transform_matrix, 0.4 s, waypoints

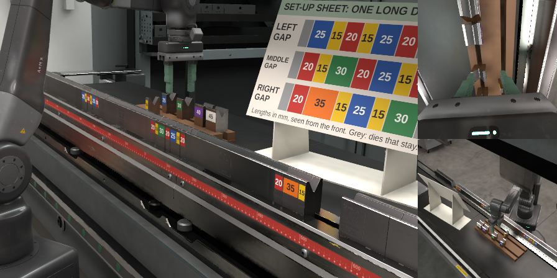R 565 -118 113, 0 -1 -100, -90 44 0, 55. Base. Camera -598 -863 339, 84 47 -25, 50 -87 3
matrix: -0.441 -0.897 -0.002 0.565 -0.897 0.441 -0.006 -0.118 0.007 -0.001 -1.000 0.113; gripper: 0.055
base: 0.000 0.000 0.000

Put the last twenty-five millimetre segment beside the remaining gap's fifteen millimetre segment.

matrix: -0.441 -0.898 0.002 0.628 -0.898 0.441 -0.002 -0.043 0.001 -0.002 -1.000 0.113
